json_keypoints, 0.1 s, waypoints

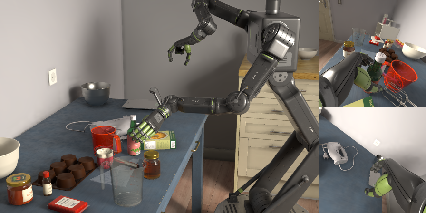R 442 -110 326, 19 -7 -98, 93 -32 20, 60, tips 15 9 124, 24 84 125, 6 84 125, -10 40 66, -22 39 60. L 656 278 96, 80 6 -60, -1 -99 -13, 82, tips 15 1 124, 21 -95 125, 4 -95 125, -12 -96 122, -28 -94 107. Camera 588 2037 753, -2 -96 -29, -100 3 -1
{"right": {"points": [419.3, -100.9, 443.3, 404.6, -96.9, 317.8, 478.7, -122.2, 333.7], "thumb": [14.8, 9.1, 124.2], "index": [24.1, 83.8, 125.1], "middle": [6.0, 84.4, 125.0], "ring": [-10.0, 40.4, 65.7], "little": [-21.6, 38.7, 59.8]}, "left": {"points": [559.9, 269.8, 168.2, 655.0, 227.1, 90.0, 656.5, 328.1, 102.9], "thumb": [15.2, 1.4, 124.3], "index": [20.9, -95.5, 125.5], "middle": [3.9, -95.5, 125.3], "ring": [-12.5, -95.8, 121.6], "little": [-27.5, -94.3, 107.3]}}

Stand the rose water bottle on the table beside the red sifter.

{"right": {"points": [419.6, -100.7, 443.1, 404.1, -96.4, 317.4, 479.1, -122.5, 333.4], "thumb": [14.2, 8.6, 124.1], "middle": [6.0, 84.0, 125.4], "ring": [-10.0, 40.4, 65.2], "little": [-21.4, 38.6, 59.9]}, "left": {"points": [529.9, 270.6, 198.2, 625.1, 227.9, 120.0, 626.5, 328.9, 132.9], "thumb": [15.2, 2.2, 124.3], "index": [20.8, -95.4, 125.5], "middle": [3.7, -95.7, 125.5], "ring": [-12.4, -96.0, 121.6], "little": [-28.1, -96.9, 106.0]}}
